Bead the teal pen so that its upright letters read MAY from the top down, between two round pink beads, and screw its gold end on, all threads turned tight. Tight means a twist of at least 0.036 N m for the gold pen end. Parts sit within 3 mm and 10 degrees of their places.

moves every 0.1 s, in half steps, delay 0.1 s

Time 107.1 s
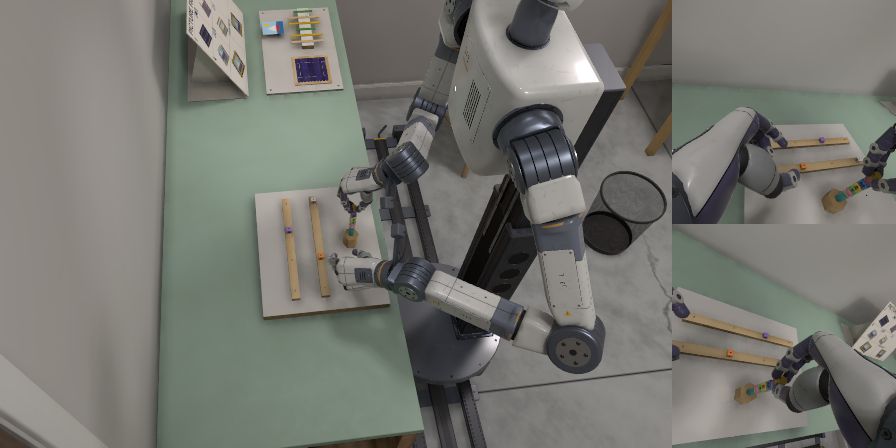C557 R529799461500600500404500528004t515536624i524553625m506557625r490542556l478542551e577781529 L524798426482567572597500524020t515478624i515429626m506457574r490459566l479461559e629756359

R500500500500486500500t500499500i500501500m500501500r500499500
R498500500500456500500t500497500i501502500m500503500r500499500
R498500500500420500500t500496500i501504500m500504500e456482591
R499500502500398498500
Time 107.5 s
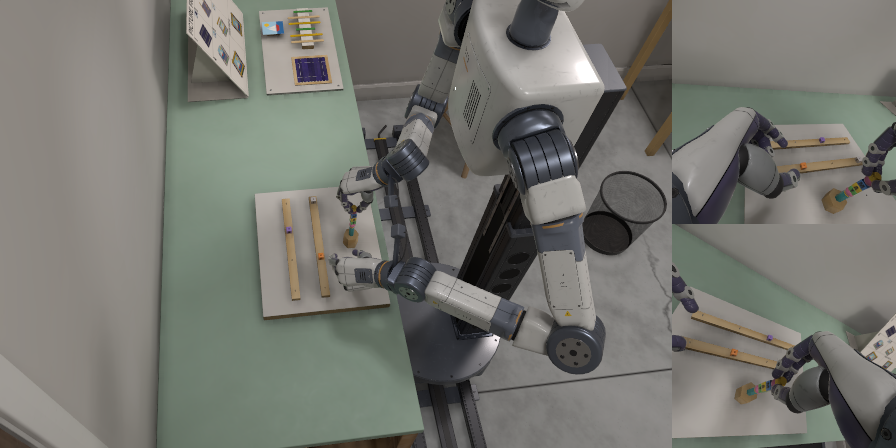C557 R529799461500600501401500513007t515534624i524555625m506558625r490542556l478542551e575781533 L524798426482567572597500524020t515478624i515429626m506457574r490459566l479461559e629756359

R500500502500392498500i500504500r500500501
R500500500498392499500t501500500i499504500m500501500r500499504l500500503e422442607
R502498500498392499500t500501500r500499503l501498505
R500498500498390499500t500501500r500499506l500499503
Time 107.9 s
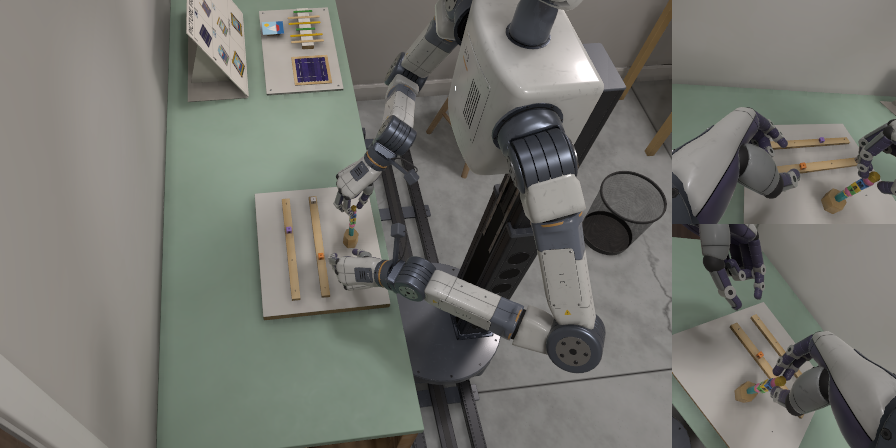C557 R529799462500600501413500451014t515531624i524559625m506561626r490542557l478542551e561772555 L524798427482567572597500524020t515478624i515429626m506457574r490459566l479461559e629756359

R500498500498390499500t499500500i500501500l501498505
R498498500498392499500t500499500i500501500r500499504
R498498500500392498500r500500502
R498500500500392498500r500500502l500500502
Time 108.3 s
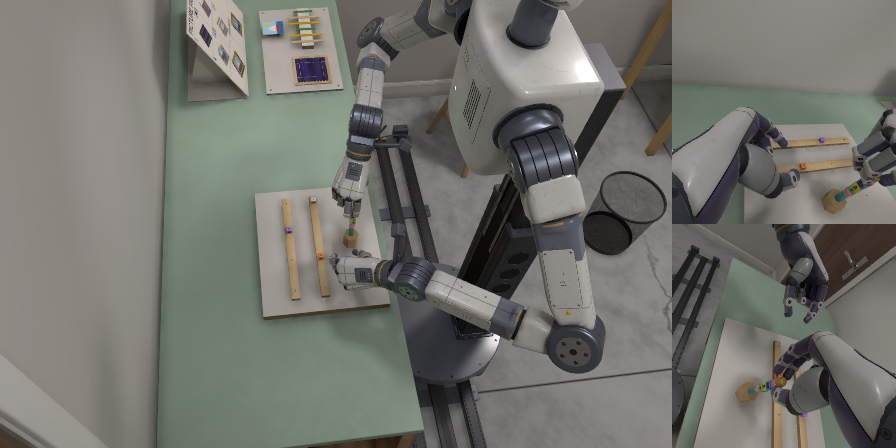C557 R530799462499600501483501401015t515532624i524561625m506562626r490540563l479539558e542756566 L524798427482567572597500524020t515478624i515429626m506457574r490459566l479461559e629756359

R498500499500390498500r500500502
R500498498497392497500r500500502l500500501e439472442
R500498498499392496500
R500498500500390498500
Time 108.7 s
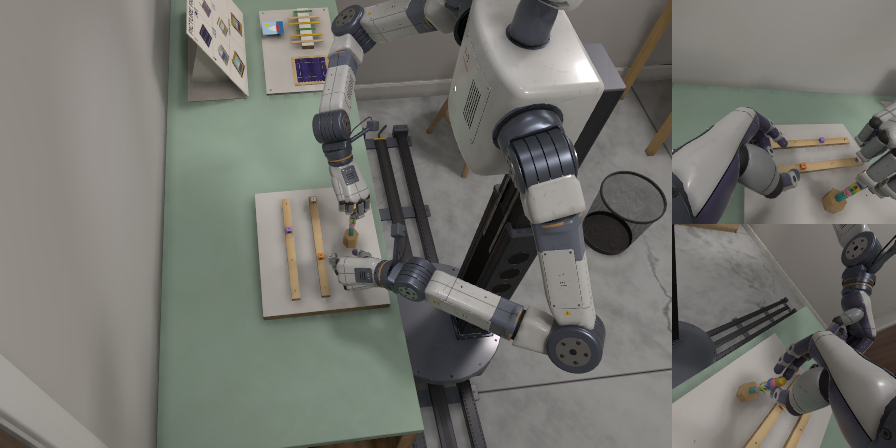C557 R529799462499600501557501418016t515531624i524562625m506562626r490540566l479539560e526746559 L524798426482567572597500524020t515478624i515429626m506457574r490459566l479461559e629756359

R500498498500394500500
R500498498500426498500
R501498498501466498500
hold
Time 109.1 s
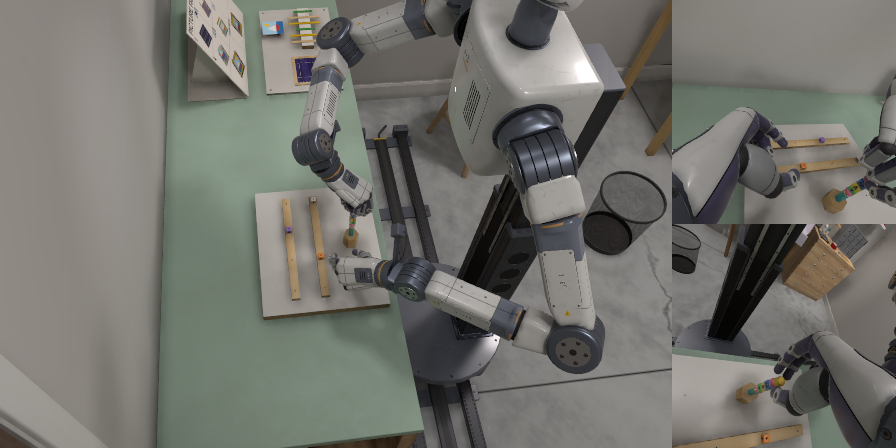C557 R529799461500600499596500473016t515531624i524562625m506562626r490540566l479539560e518743544 L524798426482567572597500524020t515478624i515429626m506457574r490459566l479461559e629756359

R500500502
hold
hold
R500500500500496500500t500505500i500496500m501495500
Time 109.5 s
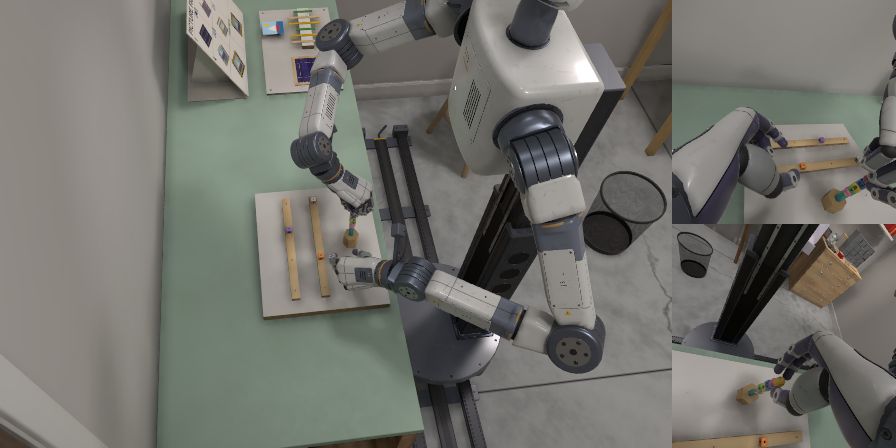C557 R529799462500600500597500476016t515531624i524562625m506562626r490540566l479539560e518743542 L524798427482567572597500524020t515478624i515429626m506457574r490459566l479461559e629756359

R500498502500494500500
R500498502500498500500i500496500m500494500
R500500502500508500500t500504500i500495500m500494499
R500500500500532500500t500499500m500499499
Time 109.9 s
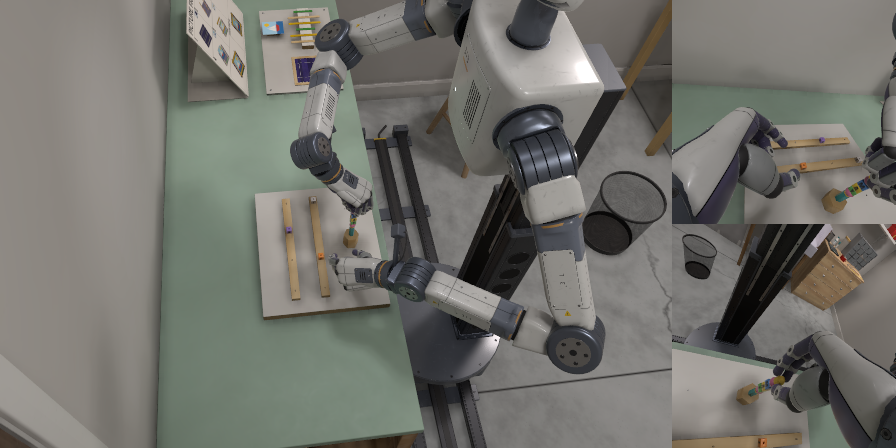C557 R529799462500600500598500478008t515535624i524558625m507558626r490540566l479539560e518743542 L524798426482567572597500524020t515478624i515429626m506457574r490459566l479461559e629756359

R500500498500556500500i500495500
R500502498500578500500t500506498i499499499m499497498
R500502500499594502500t502514496i499498499m499493498r500500498l500500498
R500500502498600500500t503520493i498495497m499490496r500500497l501500497
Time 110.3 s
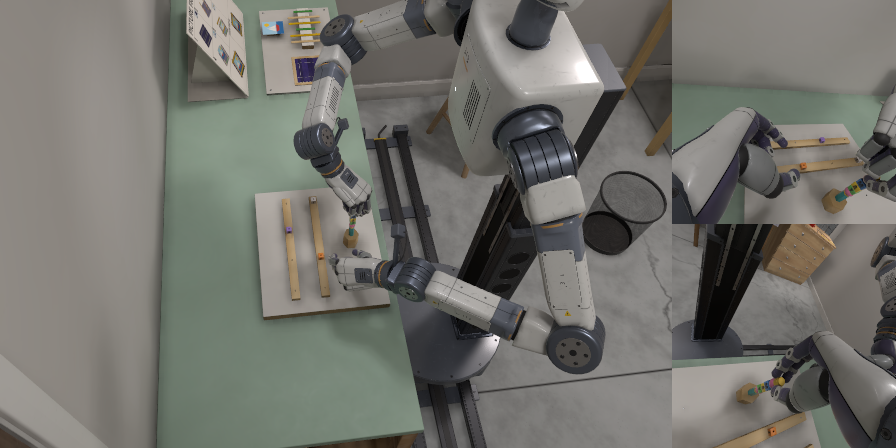C557 R529799461500600501583500445008t514533625i524555626m507557625r490540566l479539560e522745551 L524798426482567572597500524020t515478624i515429626m506457574r490459566l479461559e629756359

R500500502498600500500i499493497
R500500500500602500500t503517494r500500497l501501497
R502500500500602500500m500490495r500500497
R502500500498602500500l500500498
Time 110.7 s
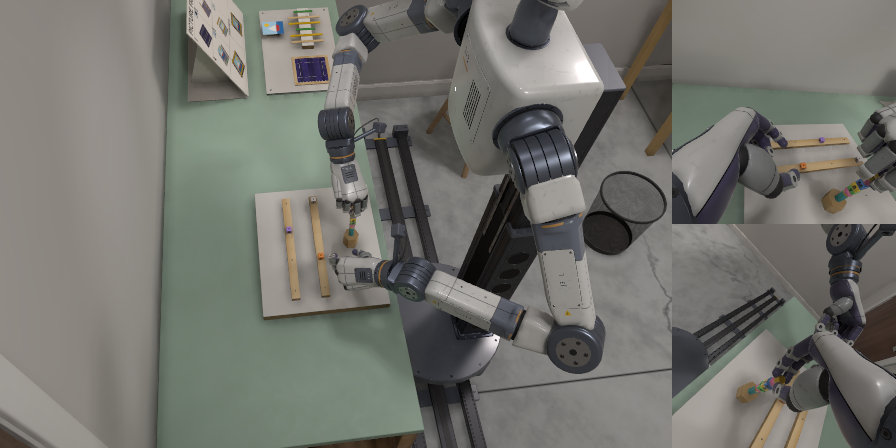C557 R529799462500600501526501403004t515537624i524556625m506556626r490540563l479539557e532749564 L524798426482567572597500524020t515478624i515429626m506457574r490459566l479461559e629756359

R502500500499602502500r500500497l500500498
R500500500500602502500
R500500498500602502500r500501497l500501498
R500500498500604502500
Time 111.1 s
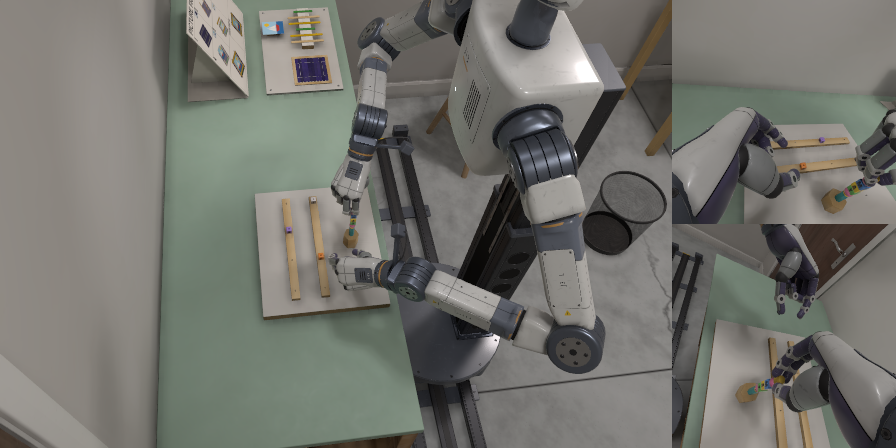C557 R529799462501600500455500411004t515537624i525556625m507556625r490540560l479540554e547761565 L524798426482567572597500524020t515478624i515429626m506457574r490459566l479461559e629756359

R500500500502604501500
R500500500502604501500r499501498l500501498
R500500500502602501500e565548394
R500500500502602500500
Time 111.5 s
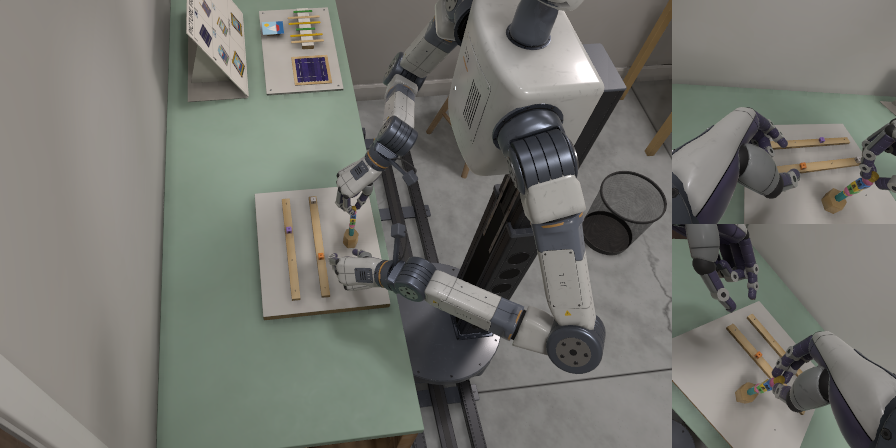C557 R529799461500600499407500464004t514537624i525555625m507556625r490541557l479541552e564775550 L524798426482567572597500524020t515478624i515429626m506457574r490459566l479461559e629756359

R500500500502596500500t506516494i497492497m499492496r500502499
R500500500502562501500
R500500500502524501500
Rt508517494
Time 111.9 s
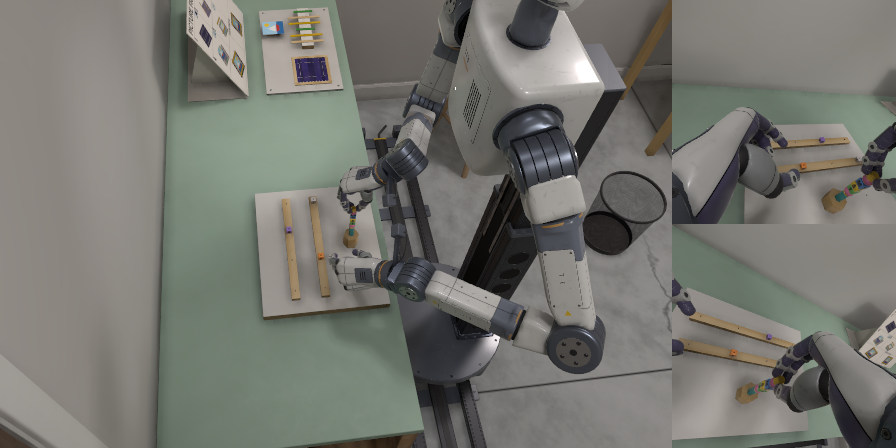C557 R529799461500600499403500522003t512537624i524555625m507555625r490542556l478542551e575781530 L524798426482567572597500524020t515478624i515429626m506457574r490459566l479461559e629756359

Re493500497
hold
R500500500
hold
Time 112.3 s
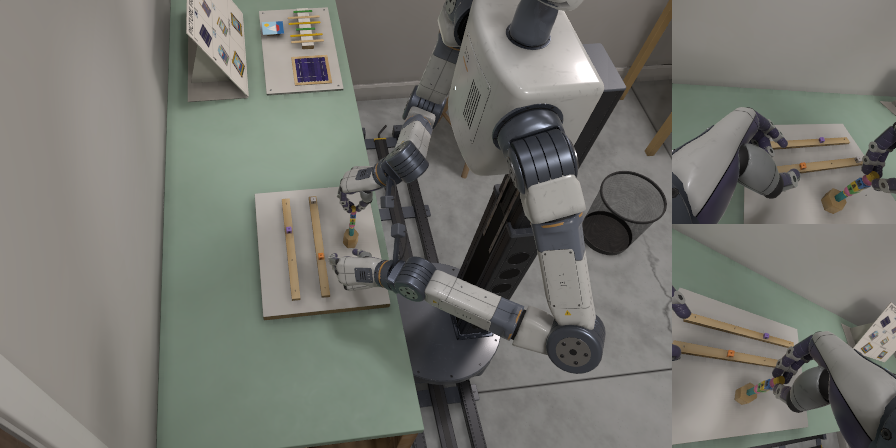C557 R529799462500600500404500527004t513537624i524555625m507555625r490543556l478542551e574781530 L524798427482567572597500524020t515478624i515429626m506457574r490459566l479461559e629756359

hold
hold
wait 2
R500500500500498500500t507514496i498494498m499493497
R500500500500494500500t503505499i499498499m499497499
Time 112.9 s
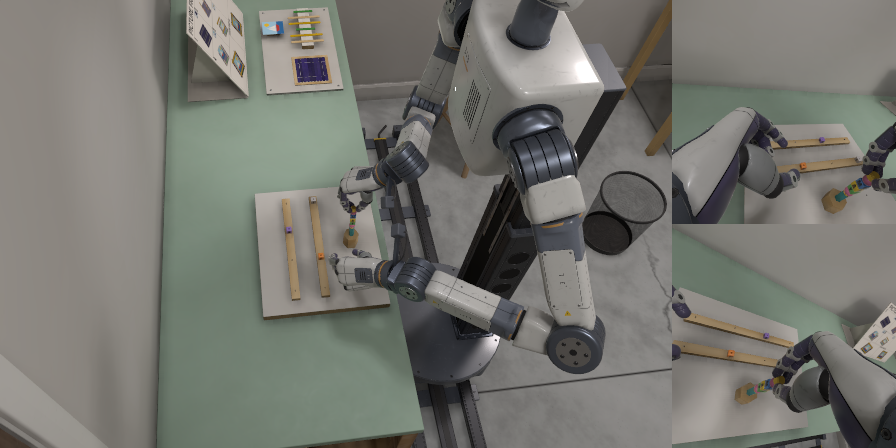C557 R529799461500600500404500527004t514537624i524555625m507555625r490543556l478542551e574781530 L524798426482567572597500524020t515478624i515429626m506457574r490459566l479461559e629756359

R498500500500492500500t500499500i500501500m500501500
R498494500500494500500t499497500i500503500m500503500
R500476500500496500500t500496500i500505500m501505500
R499456504498496500500t501485499i501515500m500517499r500499502l500499501
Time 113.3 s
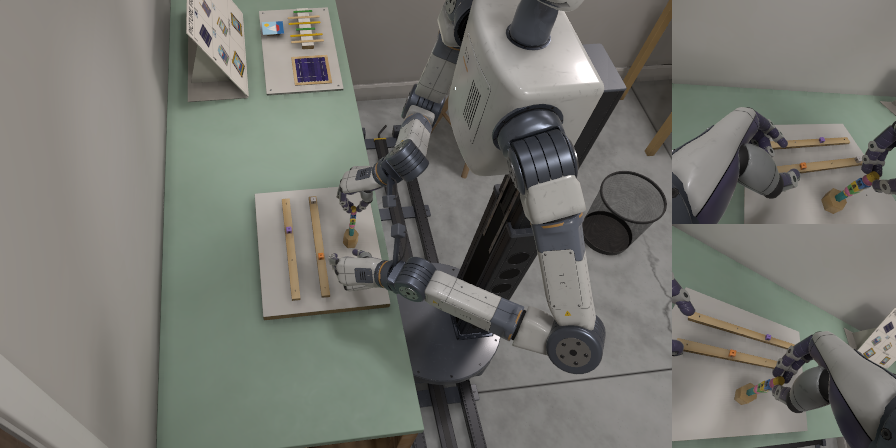C557 R529798461500600500403500522008t513534624i524557625m507557625r490543556l478542551e574781531 L524798426482567572597500524020t515478624i515429626m506457574r490459566l479461559e629756359

R492444518488500501500t501487500i500515500m500515500r500498506l501498505
R485446534476504502500t501491500i500511500r500499505l500499504e499496541
R485468541468498503500r500499503l500499503
R485488541464490504500r500498504l501498503
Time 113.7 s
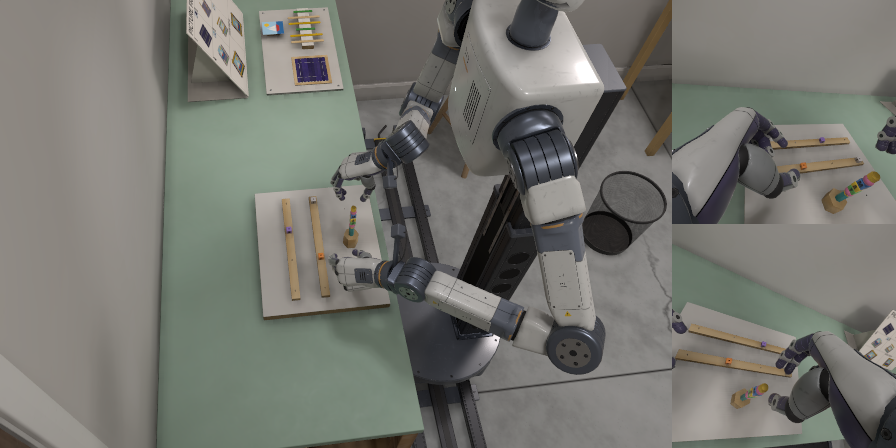C557 R528788464499600491402501522036t514521624i524572625m507572625r490541560l479540555e573780534 L524798426482567572597500524020t515478624i515429626m506457574r490459566l479461559e629756359

R480500548464488504500l501498503
R474502557464488504500
R472502564463486507500r500500502
R472502564463486507500l500501501e529426647
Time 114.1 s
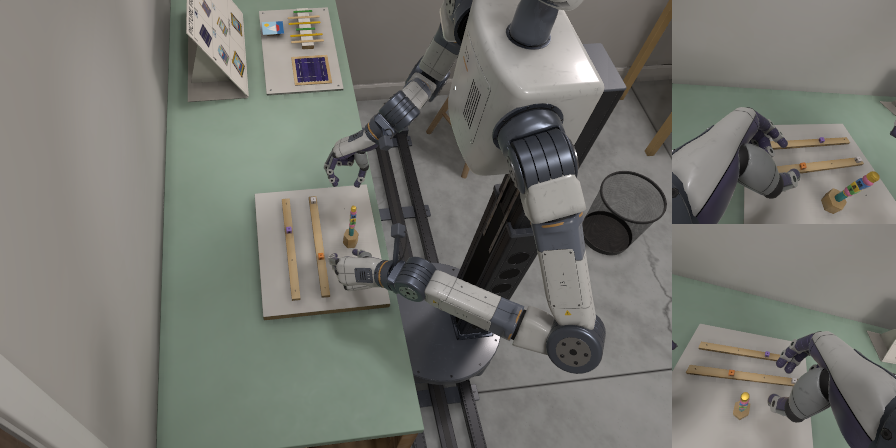C557 R523787474498594466401503514037t514521624i524573625m507573625r490539564l479538558e579776557 L524798426482567572597500524020t515478624i515429626m506457574r490459566l479461559e629756359

R472502564465486506500r500501501
R473504560468488505500r500501501l500501501
R477504551472490504500
R484502537478494503500l500500501
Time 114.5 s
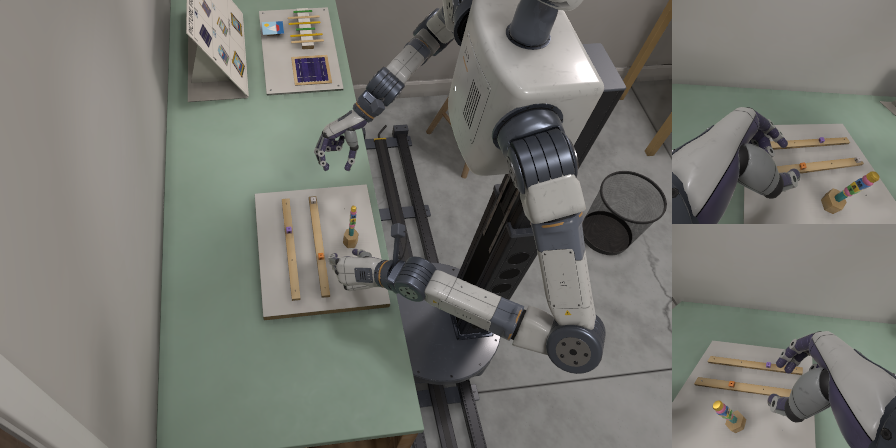C557 R518787486499583444400501503037t515521624i524573625m507573625r490540565l479539559e583759584 L524798427482567572597500524020t515478624i515429626m506457574r490459566l479461559e629756359

R490500519
R495500505496498501500
hold
R500502500500500500500
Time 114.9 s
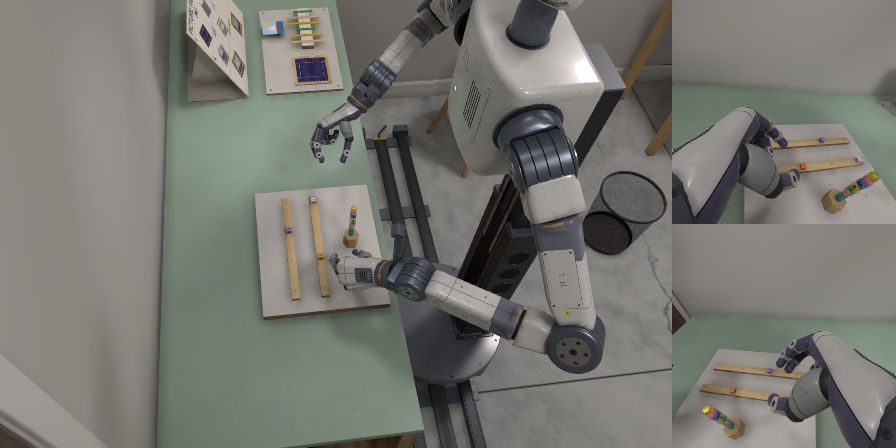C557 R515787490500577436400500500037t515521624i524573625m507573625r490540566l479539560e585751592 L524798426482567572597500524020t515478624i515429626m506457574r490459566l479461559e629756359

hold
hold
hold
hold
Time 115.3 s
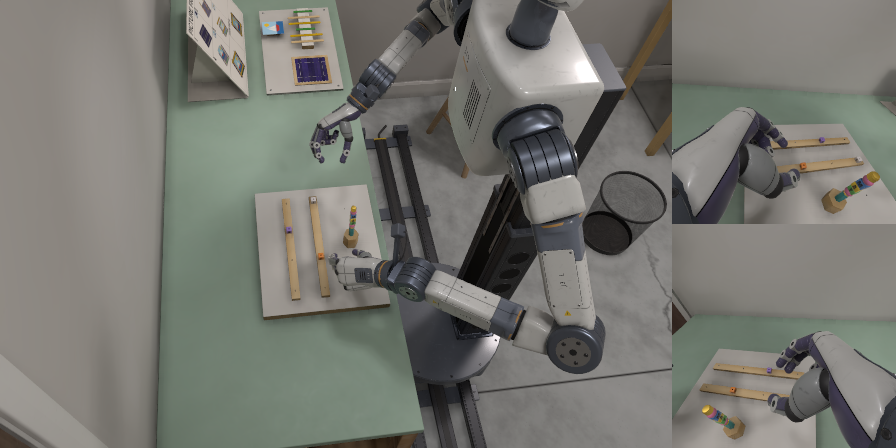C557 R515787490500577436400500500037t515521624i524573625m507573625r490540566l479539560e585751592 L524798426482567572597500524020t515478624i515429626m506457574r490459566l479461559e629756359

hold
hold
hold
hold
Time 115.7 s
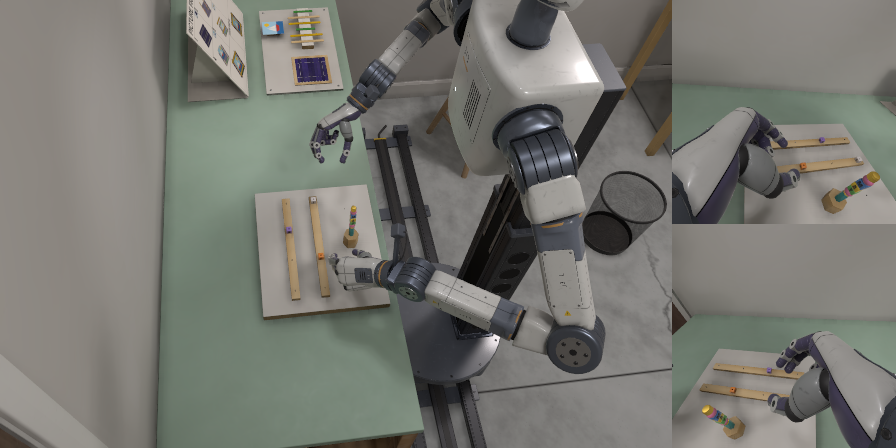C557 R515787490500577436400500500037t515521624i524573625m507573625r490540566l479539560e585751592 L524798426482567572597500524020t515478624i515429626m506457574r490459566l479461559e629756359

hold
hold
hold
hold
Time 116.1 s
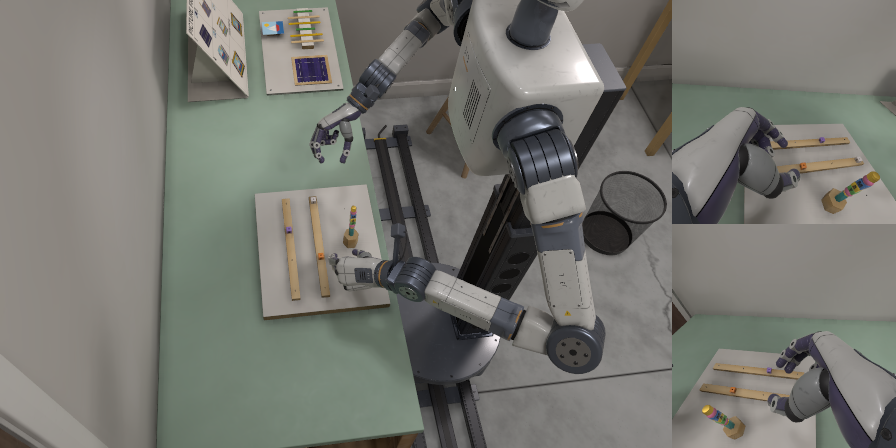C557 R515787490500577436400500500037t515521624i524573625m507573625r490540566l479539560e585751592 L524798426482567572597500524020t515478624i515429626m506457574r490459566l479461559e629756359

done
